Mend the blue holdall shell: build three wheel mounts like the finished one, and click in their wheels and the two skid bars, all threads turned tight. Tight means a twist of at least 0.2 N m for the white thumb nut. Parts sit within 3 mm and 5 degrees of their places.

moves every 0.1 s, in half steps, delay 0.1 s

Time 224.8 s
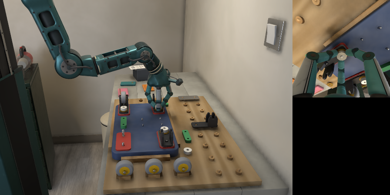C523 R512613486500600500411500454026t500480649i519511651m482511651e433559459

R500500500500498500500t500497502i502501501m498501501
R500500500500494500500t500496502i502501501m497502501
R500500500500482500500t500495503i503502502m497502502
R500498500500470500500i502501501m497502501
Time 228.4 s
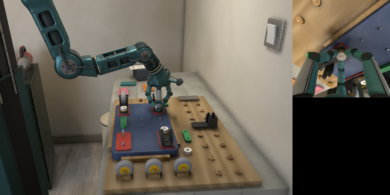C523 R512613486500600500411500454023t500481651i517510652m482511652e433559459

Rt500496499i503502499m496502499
Rt500493500i505503499m496502500
Rt500493502i505503501m496502501
Rt500496502
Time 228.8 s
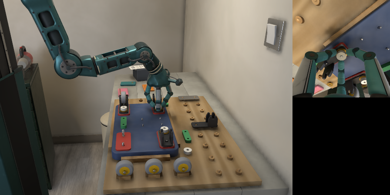C523 R512613486500600500411500454033t500476651i521512651m478512651e433559459

hold
R502500499500498500500
R502500499500494500500
R500500500500482500500
R500500500500470500500
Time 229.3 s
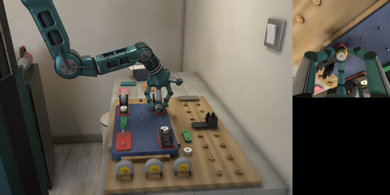C523 R512613486500600500412500453037t500473652i524514652m477513652e433559459

R500500500500458500500
R500500500500450500500
R500500500500452500500
R502498499500462500500
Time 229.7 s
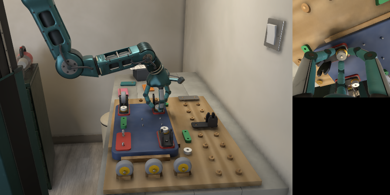C523 R512613486500600500429500430037t500473652i524514652m477513652e435559458

R501498502500476500500
R500500500
hold
hold
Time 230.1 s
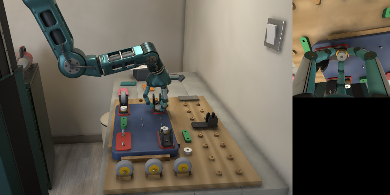C523 R512612486500600500443500418037t500473652i524514652m477513652e437558458

Rt500501500i499499500m501499500
Rt500507500i494496500m506497500
Rm505497500
Rt500510496i487493494m512493494
Rt500502500i498499500m502499500
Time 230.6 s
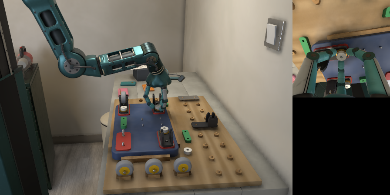C523 R512613486500600500443500418028t500479652i520511653m481511652e437558458

Rt500501500i498499500m502499500
Rt500511495i485491492m515491492
Rt500522488i472484481m528484481
Rt500527484i467481474m533481474
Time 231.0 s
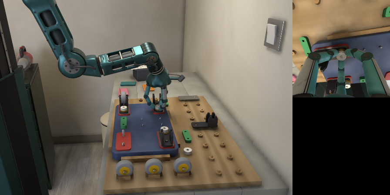C523 R512613486500600500443500418022t500482652i517510652m483510652e437558458

R500498500500512500500t500524486i469482476m531482477
R502498499500530500500t500518490i475485483m524486484
R502500499500544500500
R502498499500550500500t500521488i471483479m527485481
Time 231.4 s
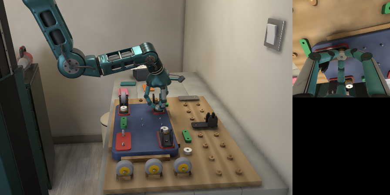C523 R512613486500600500435500424019t500483651i516509651m485509651e436559458

R500498500500550500500t500523486i468482476m530483478
R500500500500544500500t500524485i467481474m531482476
R500498500499528498500
hold
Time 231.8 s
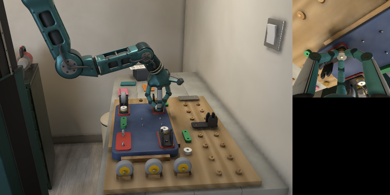C523 R512613486499600500414499449019t500484651i516509651m485509651e434559459

R499498498500504500500
hold
hold
hold
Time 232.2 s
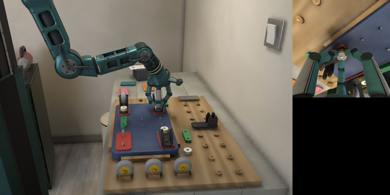C523 R512613486500600500411500454019t500484650i516509651m485509651e433559459

hold
Rt500514493i480488488m519490489
Rt500501499i498499499m502499499
Rt500499500i501500500m499500500
Rt500499500i501501500m499500500
Rt500499500i501501500m499500500
Rt500498500i502501500m499501500
R500500500t500494500i504502500m496503500
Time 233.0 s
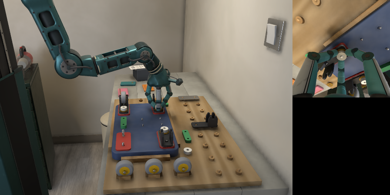C523 R512613486500600500411500454025t500480651i519511652m482510652e433559459

Rt500493500i504502500m494503500
Rt500495501
Ri502501501m498501501
Rt500499501
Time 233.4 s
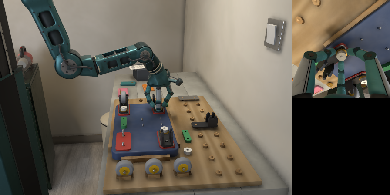C523 R512613486500600500411500454037t500473652i523513652m477514652e433559459

R500500500500498500500
R500500500500488500500
R500500500500474500500
R500500500500460500500m499500500
R500500500500452500500
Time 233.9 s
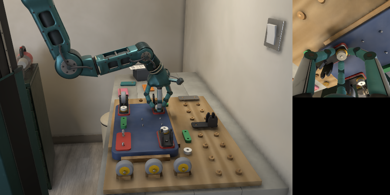C523 R512613486500600499418500443037t500473652i523513653m477513653e434559459

R500498500500452500500
R502498499502458499500
R502500499503470501500
R500500500501484502500
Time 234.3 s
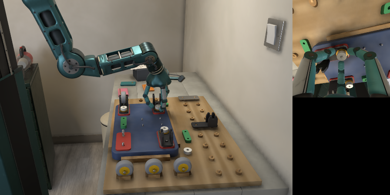C523 R512613486501600500440500420038t500473652i523513653m476514653e436558458

hold
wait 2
Rt500505500i495497500m505497500
Rt500510500m510495500
Rt500507500i495497500m506496500
